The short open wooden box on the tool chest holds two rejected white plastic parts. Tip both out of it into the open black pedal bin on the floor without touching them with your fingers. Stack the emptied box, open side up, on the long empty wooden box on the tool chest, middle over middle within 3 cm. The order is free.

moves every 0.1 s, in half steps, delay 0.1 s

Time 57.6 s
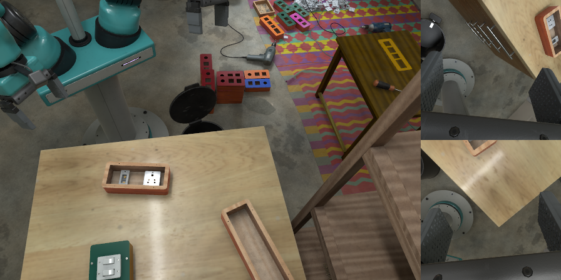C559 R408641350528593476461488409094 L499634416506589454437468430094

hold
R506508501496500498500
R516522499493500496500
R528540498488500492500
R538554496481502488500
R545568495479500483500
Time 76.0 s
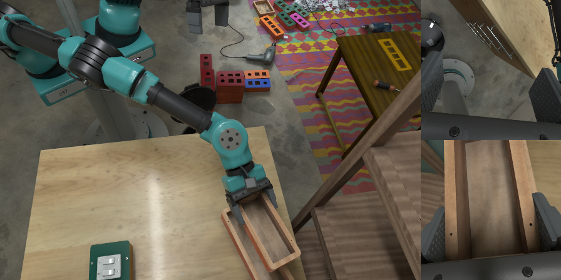C559 R526683303535558427410500457079 L499634416506589454437468430094

R493532488
R500526500
R498520499
R500512500
hold
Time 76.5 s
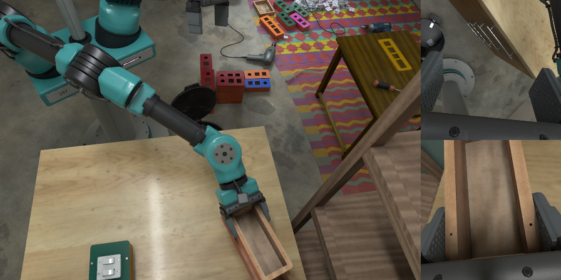C559 R525690300535558427410500457079 L499634416506589454437468430094

hold
hold
R500498500499500502515
hold
R500500500500500500500
hold
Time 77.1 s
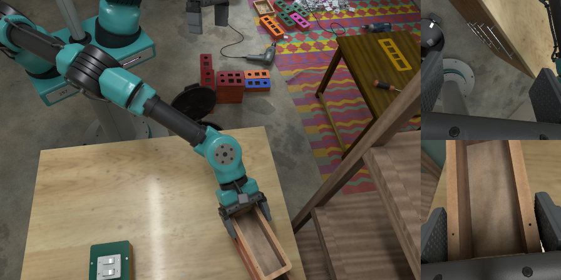C559 R525690300535558426410500457094 L499634416506589454437468430094

R500498500
R499486502498500499500
R497470505496500498500
R495452511495500497500
R492440516493500496500
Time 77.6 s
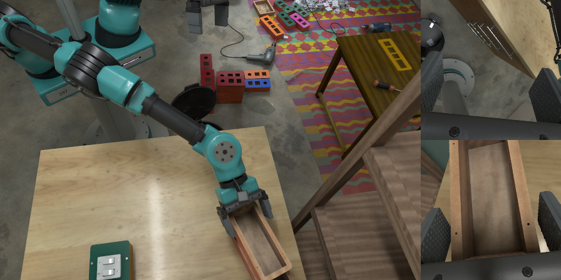C559 R524686301536556425410500457094 L499634416506589454437468430094

R491426518491500496500
R490422520489500495500
R490426520491500496500
R491440518493500496500
R493456514495500497500
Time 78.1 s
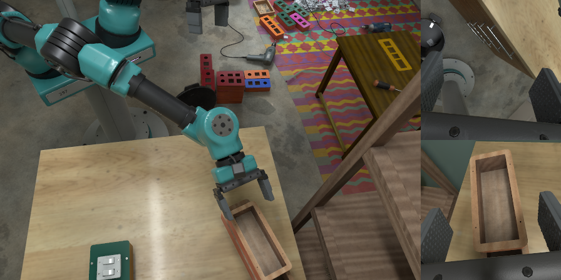C559 R522668305538549421410500457094 L499634416506589454437468430094

R494472508496500498500
R498486504
hold
hold
R500500500
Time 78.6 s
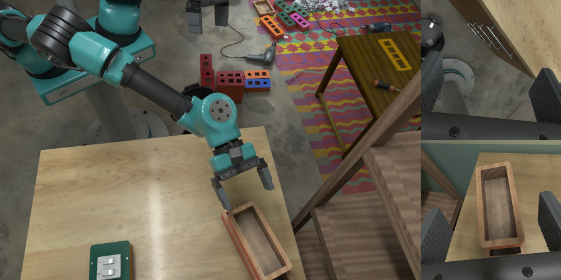C559 R521661308538546420410500457094 L499634416506589454437468430094

hold
hold
hold
hold
hold
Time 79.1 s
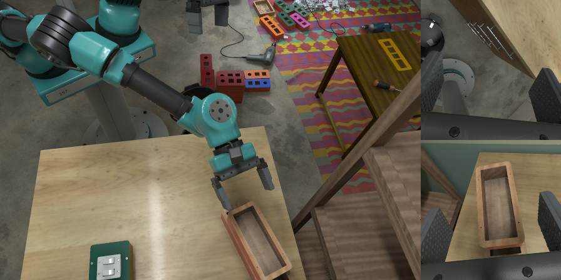C559 R521661308538546420410500457094 L499634416506589454437468430094

hold
hold
hold
hold
hold
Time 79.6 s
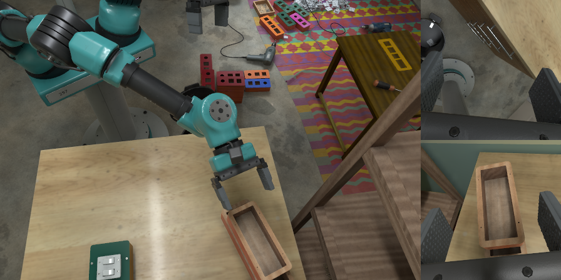C559 R521661308538546420410500457094 L499634416506589454437468430094

done
